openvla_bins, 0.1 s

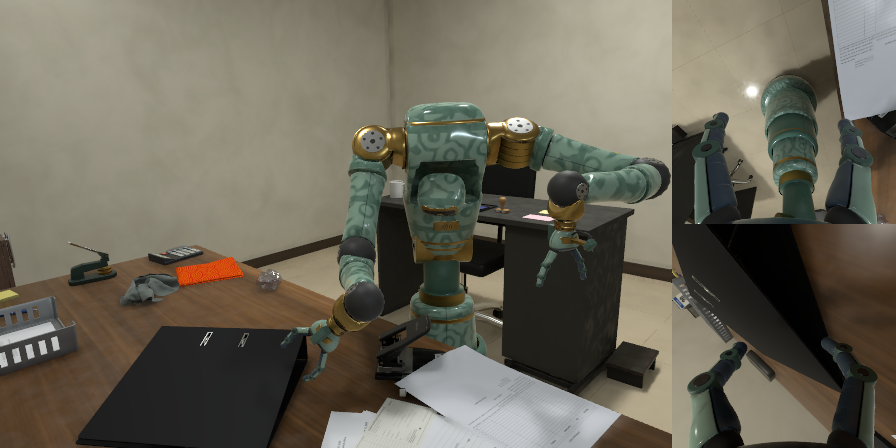R -72 245 836, -69 66 28, 58 75 -32, 60, tips 0 -35 96, 0 35 97. L 430 104 888, 5 97 23, -96 11 -25, 83, tips 0 50 96, 0 -49 97. Camera 1241, -6 -97 -23

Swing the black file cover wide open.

122 133 130 127 129 128 184 128 128 128 128 128 128 128 128 128 128 128 128 255 128 128 128 128 128 128
